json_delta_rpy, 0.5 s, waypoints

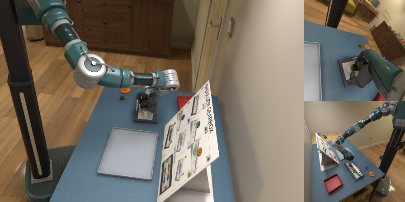R 433 -328 63, 0 0 -100, -42 91 1, 17, tips 17 24 107, 17 69 108, 6 44 74, -10 40 66, -22 39 59. Base. Camera 85 -1275 801, 30 77 -57, 94 -32 7

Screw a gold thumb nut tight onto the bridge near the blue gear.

{"arm": {"position": {"x": 0.8, "y": 0.2, "z": -0.3}, "rotation": {"roll": -0.2, "pitch": 0.1, "yaw": -0.1}, "grip": 0.00, "thumb": {"thumb_x": 0.9, "thumb_y": 6.9, "thumb_z": -1.6}, "index": {"index_x": 1.6, "index_y": -9.2, "index_z": -1.3}, "middle": {"middle_x": 0.0, "middle_y": 0.0, "middle_z": -2.0}, "ring": {"ring_x": 0.0, "ring_y": 0.0, "ring_z": -2.0}, "little": {"little_x": 0.3, "little_y": -0.1, "little_z": -0.5}}}
